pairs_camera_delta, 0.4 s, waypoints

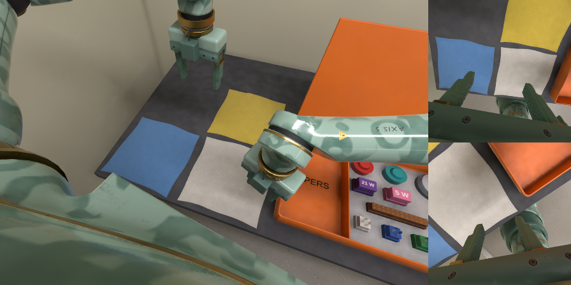R 113 107 471, 1 54 84, 73 58 -37, 52. L -35 -160 494, -1 54 84, 91 35 -22, 82. Base. Head 29 57. Camera 615, 0 -54 -84

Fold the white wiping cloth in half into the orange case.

R: position x=-43 y=+0 z=+5 rotation rx=-0.1 ry=-6.2 rz=-9.3 | L: position x=+50 y=+51 z=+36 rotation rx=+0.1 ry=-0.6 rz=-2.2 grip=-15 | base forward=+0 left=+0 turn_left=+0.0 | head pan=-0.1 tilt=+0.0
